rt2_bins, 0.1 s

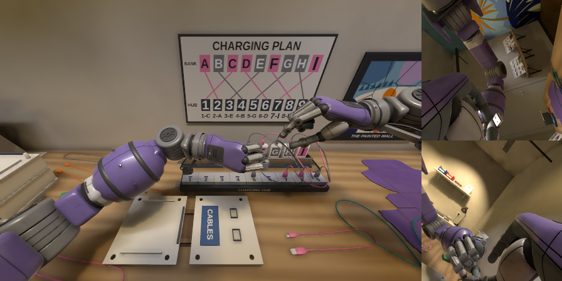R 481 -176 265, 9 69 -71, 3 71 70, 12, tips 15 28 125, 15 66 126, 6 43 74, -10 40 66. L 485 -126 215, 36 -92 -15, 89 39 -25, 4, tips 18 -33 107, 19 -59 108, 6 -45 65, -10 -42 58. Base. Head 0 33. Camera 200 0 441, 84 0 -54, 0 -100 0

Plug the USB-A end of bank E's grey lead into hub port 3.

0 128 128 128 128 128 128 223 128 128 128 128 128 128 128 128 128 128 128 128 128 128 128 128 128 128 255 128 128 128 128 128 128 128 128 128 128 128 128 128 128 128 128 128
